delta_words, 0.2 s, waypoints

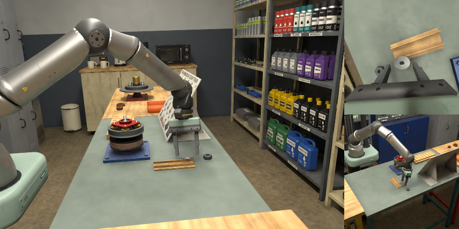R 41 395 930, 6 97 -23, -99 9 13, 62. Base. Camera 1247, -1 26 96, 100 3 0

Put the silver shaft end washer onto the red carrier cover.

R down 10 tipaway 0 B500499500
